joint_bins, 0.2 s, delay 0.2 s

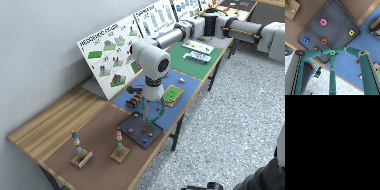R joints 85 36 -89 104 -99 87 -22, 479 -67 41, 0 0 -100, 0 -100 0, 13, tips 0 -12 199, 12 6 199, -11 6 200. Torso joints 288. Camera 301 448 671, 29 -68 -67, -91 -42 4

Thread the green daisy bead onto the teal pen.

140 121 134 124 141 139 131 0 128 128 128 128 128 128 128 128 128 128
